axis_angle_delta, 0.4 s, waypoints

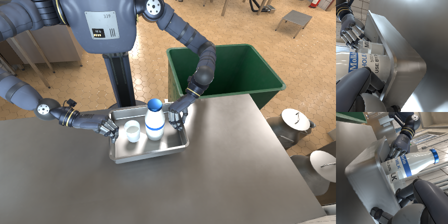R 582 -1 88, 50 38 -78, -12 92 38, 2, tips 45 41 120, 21 56 122, 4 59 121, -13 61 120, -28 75 109. L 560 267 78, 58 2 -82, -3 100 1, 0, tips 15 -39 124, 17 -51 124, 4 -52 124, -12 -51 121, -29 -51 109. Camera 894 120 651, -57 16 -80, 19 98 6

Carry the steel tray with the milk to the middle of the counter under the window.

right position: -1.0 -11.2 -1.4; rotation: 0.48 0.03 -0.88 2.8; gripper: 0.0; thumb: -0.6 3.0 -1.5; index: -0.1 -1.0 -0.5; middle: 0.0 -1.0 -0.6; ring: 0.2 -0.9 -0.4; little: 0.1 0.1 0.0
left position: -0.8 -11.3 -1.4; rotation: -0.41 -0.71 -0.57 1.0; thumb: 0.2 -3.1 -1.6; index: 0.3 1.5 -0.7; middle: 0.0 0.5 -0.3; ring: 0.0 0.5 -0.2; little: 0.1 0.3 -0.1
